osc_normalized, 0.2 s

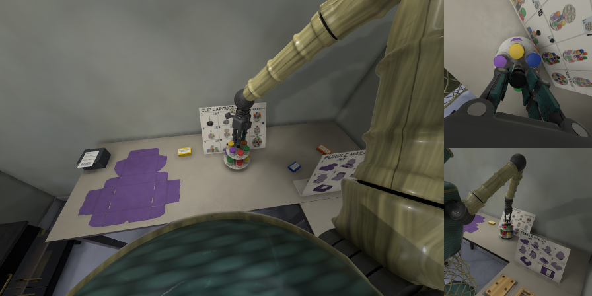R 656 -213 212, 0 1 -100, 61 -79 0, 29. Base. Camera 127 -15 781, 64 -13 -76, -19 -98 0

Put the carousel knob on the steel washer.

[-0.003, 0.000, -0.001, 0.006, -0.001, -0.662, 1.00, 0.000, 0.000, 0.000]
